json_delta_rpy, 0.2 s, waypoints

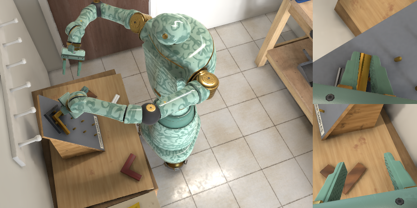R 496 -276 212, 55 46 -70, 82 -48 32, 60. L 626 -94 244, 19 -55 -81, -11 81 -58, 18. Base. Camera 753 706 1502, -32 -39 -86, -79 62 2

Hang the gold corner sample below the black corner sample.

{"right": {"position": {"x": -0.2, "y": 0.3, "z": 0.2}, "rotation": {"roll": -0.2, "pitch": -0.3, "yaw": 0.1}}, "left": {"position": {"x": 3.9, "y": -2.5, "z": -5.6}, "rotation": {"roll": 0.0, "pitch": -0.2, "yaw": 0.1}, "grip": 0.00}, "base": {"forward": -0.4, "left": -0.2, "turn_left": 0.0}}
